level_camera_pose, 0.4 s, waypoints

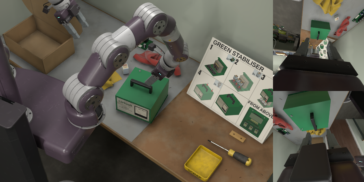R 60 1252 1155, -44 87 22, -43 1 -90, 54. L -233 1103 1281, 46 88 -14, 45 -10 89, 60. Base. Camera 2313, 0 76 65, 100 0 0
R515813539456587522457501410054 L442776570546588486545490589060 B500500500

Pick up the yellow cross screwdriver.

R515813538 B513380457
